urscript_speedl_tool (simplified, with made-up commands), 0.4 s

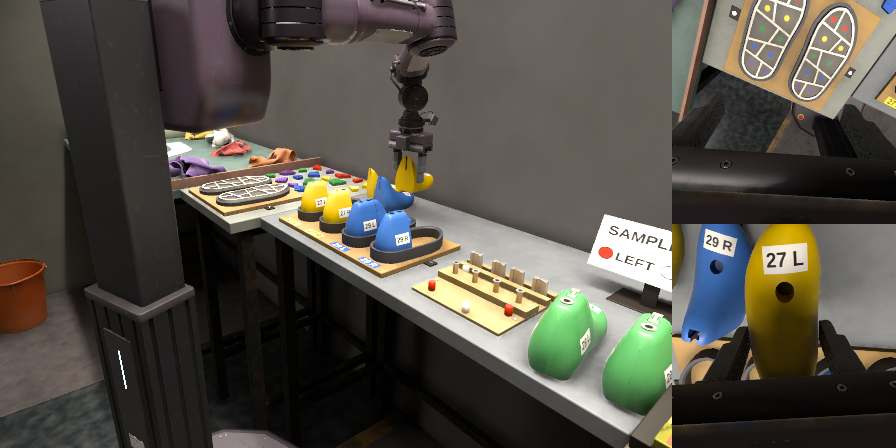R 198 315 1211, 0 100 1, 72 0 -70, 64. L -325 101 1410, 0 100 0, 83 0 -55, 110. Base. Camera 430, 0 35 94, 100 0 0

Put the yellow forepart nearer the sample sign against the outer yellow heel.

right: speedl(in_tool([-0.134, -0.126, -0.106, -0.01, 0.00, 0.14]), a=5)
right: rq_move(131)
left: speedl(in_tool([0.000, -0.001, 0.000, 0.00, 0.00, 0.00]), a=5)
left: rq_move(0)
set_base([0.000, 0.000, 0.000])
